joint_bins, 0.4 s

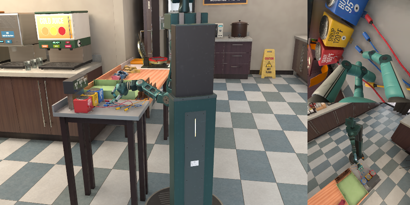R joints -35 7 100 59 -37 125, 444 392 52, 29 66 -69, -28 -63 -72, 30, tips 0 30 106, 17 10 152, -17 10 152. Torso joints 657. Base. Camera -1538 507 645, 93 -20 -30, -21 -98 -2

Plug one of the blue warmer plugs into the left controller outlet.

121 137 101 141 142 108 50 128 128 128 128 128 128 128 128 128 128 128 128 128
